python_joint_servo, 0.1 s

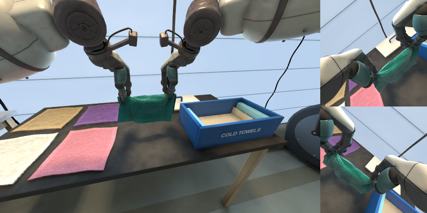R joints 5 134 51 120 93 -58 61, 685 -143 241, 0 -1 -100, 99 16 0, 0, tips 23 52 151, 31 71 154, 7 68 152. L joints 141 40 -75 118 75 -92 68, 683 44 241, 0 0 -100, -99 15 0, 1, tips 22 -50 151, 31 -72 154, 6 -71 153. Torso joints 252. Base. Head -11 29. Camera 276 -17 406, 86 -17 -48, -20 -98 0
right.servo_j([0.083, 2.341, 0.894, 2.102, 1.622, -1.010, 1.062])
right.gripper.move(0.000)
right.move_thumb(0.023, 0.052, 0.151)
right.move_index(0.031, 0.071, 0.154)
right.move_middle(0.007, 0.068, 0.152)
left.servo_j([2.456, 0.707, -1.315, 2.065, 1.316, -1.609, 1.181])
left.gripper.move(0.001)
left.move_thumb(0.022, -0.050, 0.151)
left.move_index(0.031, -0.072, 0.154)
left.move_middle(0.006, -0.071, 0.153)
torso.move(0.252)
base.move(0.000, 0.000, 0.000)
head.move(-0.200, 0.499)

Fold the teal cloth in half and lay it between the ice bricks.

right.servo_j([0.125, 2.292, 0.889, 2.110, 1.656, -1.044, 1.009])
right.move_thumb(0.025, 0.076, 0.140)
right.move_index(0.029, 0.051, 0.146)
right.move_middle(0.007, 0.061, 0.149)
left.servo_j([2.482, 0.655, -1.302, 2.049, 1.336, -1.644, 1.205])
left.gripper.move(0.000)
left.move_thumb(0.025, -0.076, 0.139)
left.move_index(0.029, -0.052, 0.146)
left.move_middle(0.006, -0.062, 0.149)
head.move(-0.201, 0.499)
